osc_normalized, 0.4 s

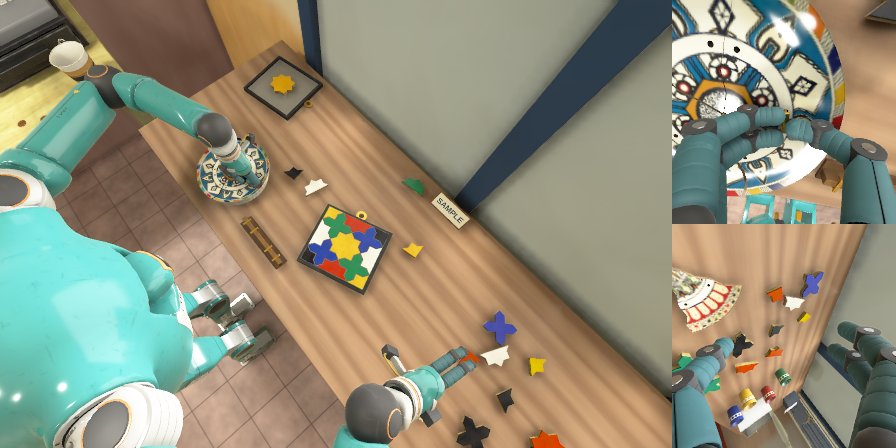R 477 -517 997, 54 -36 -76, 83 10 55, 96, tips 0 -59 145, 12 58 146, -12 51 146. L 445 153 851, 0 -1 -100, 27 -96 1, 0, tips 0 10 130, 12 -7 130, -12 -8 131. Base. Camera 389 -332 1636, 19 26 -94, 76 -65 -3

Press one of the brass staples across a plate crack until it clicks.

[0.000, 0.000, 0.000, 0.000, 0.000, 0.000, -0.52, 0.000, 0.000, 0.000, 0.000, 0.000, 0.000, 0.000, 0.000, 0.000, 0.000, 0.000, 0.000, 0.003, 0.005, 0.019, 1.00, 0.000, 0.000, 0.000, 0.000, 0.000, 0.000, 0.000, 0.000, 0.000, 0.000, 0.000, 0.000]
